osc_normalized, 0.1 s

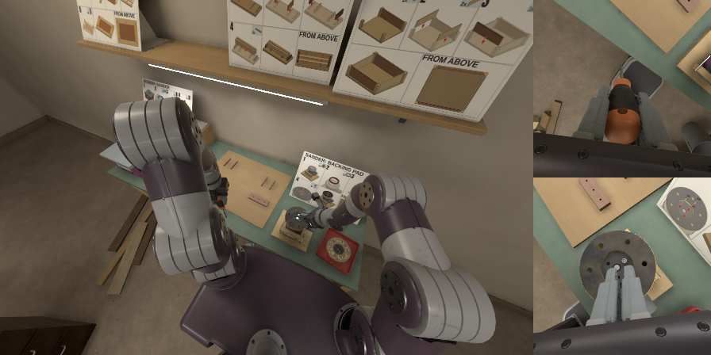R 403 20 222, 28 48 -83, 87 -50 0, 8. L 251 346 364, 1 1 -100, 41 -91 0, 33. Base. Camera 10 33 972, 55 25 -80, 42 -91 0

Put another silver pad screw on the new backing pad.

[-0.004, 0.072, -0.023, 0.001, -0.001, 0.026, 0.88, 0.000, 0.000, 0.000, 0.000, 0.000, 0.000, 0.99, 0.000, 0.000, 0.000]
